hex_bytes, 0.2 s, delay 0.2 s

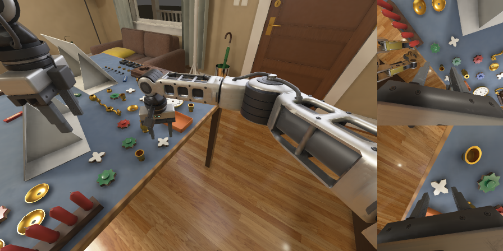R -102 392 381, 0 100 0, -99 0 -16, 55. L -269 210 254, 0 100 0, -14 0 99, 50. Base. Camera 442, 0 67 74, 100 0 0

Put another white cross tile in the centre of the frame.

80380482A8008008007F58008008008008008008B2800800800
